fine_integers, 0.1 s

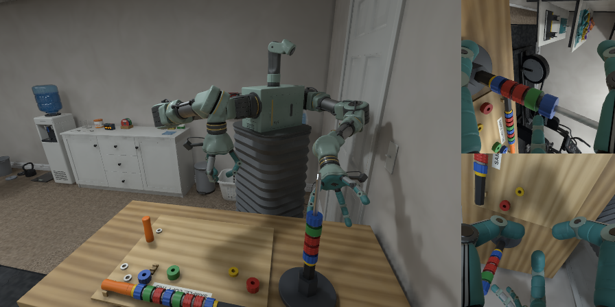R 364 -482 339, 1 0 -100, -60 80 -1, 37, tips 0 -26 133, 23 13 132, -23 13 133. L 628 -239 277, 71 -51 -50, 64 15 75, 142, tips 0 82 147, 71 -41 147, -71 -41 147. Base. Camera 968 -763 671, -83 44 -35, 48 87 -4
36416,-48195,33934,-9973,29707,-51,3672,0,-2592,13283,2269,1342,13234,-2325,1333,13256,62832,-23872,27673,15586,14099,2586,14210,0,8200,14657,7105,-4104,14654,-7098,-4112,14656,0,0,0

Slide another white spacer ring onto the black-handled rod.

30731,-51732,30175,-8290,30300,-49,3654,0,-2600,13283,2341,1295,13230,-2300,1259,13290,62910,-23836,27659,15584,14103,2599,14210,0,8202,14656,7110,-4107,14652,-7107,-4110,14652,-14,-5,6
